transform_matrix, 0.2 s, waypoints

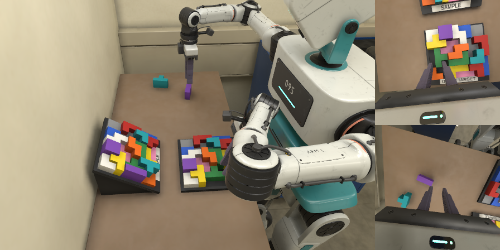R 341 -435 131, 0 1 -100, 2 100 1, 31. L 297 11 68, 32 -2 -95, -7 -100 0, 31. Base. Camera 526 560 778, -13 -73 -67, -99 17 1
right matrix: -1.000 0.020 -0.002 0.341 0.020 1.000 0.005 -0.435 0.002 0.005 -1.000 0.131; gripper: 0.031
left matrix: 0.945 -0.069 0.321 0.297 -0.065 -0.998 -0.023 0.011 0.322 0.000 -0.947 0.068; gripper: 0.031
base: 0.000 0.000 0.000

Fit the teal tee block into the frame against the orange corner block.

right matrix: -1.000 -0.002 0.000 0.365 -0.002 1.000 0.003 -0.469 0.000 0.003 -1.000 0.121; gripper: 0.042
left matrix: 0.954 0.044 0.297 0.303 0.041 -0.999 0.017 0.040 0.297 -0.004 -0.955 0.108
